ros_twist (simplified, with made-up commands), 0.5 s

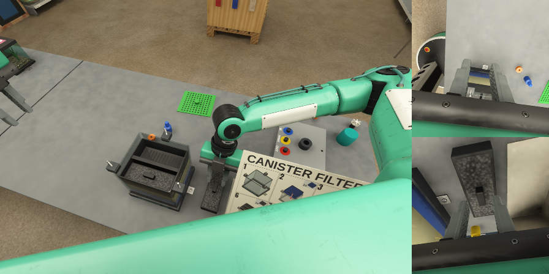R 337 -89 68, -31 17 -94, -48 -87 0, 34. L 471 331 317, -1 1 -100, 88 -48 -1, 28. Base. Camera 125 -13 632, 55 -11 -83, -19 -98 0

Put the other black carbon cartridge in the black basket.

right_twist: {linear: {x: -0.017, y: 0.009, z: -0.041}, angular: {x: 0.00, y: 0.00, z: 0.00}}
right_gripper: {position: 0.034}
left_twist: {linear: {x: 0.000, y: 0.000, z: 0.000}, angular: {x: 0.00, y: 0.00, z: 0.00}}
left_gripper: {position: 0.028}
cmd_vel: {linear: {x: 0.000, y: 0.000}, angular: {z: 0.000}}
